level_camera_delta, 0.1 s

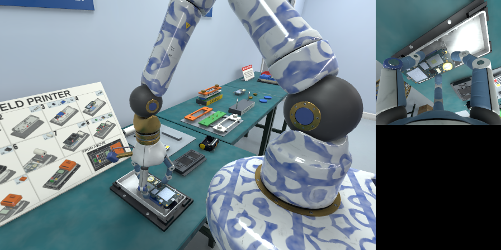R -99 415 444, -3 100 1, 14 -1 99, 61, tips 0 -39 147, 32 18 146, -34 20 146. Base. Camera 469, 1 45 89, 100 -2 0

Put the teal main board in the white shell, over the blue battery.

R500502500498501498496t500502500i499499500m501499500 B500500500
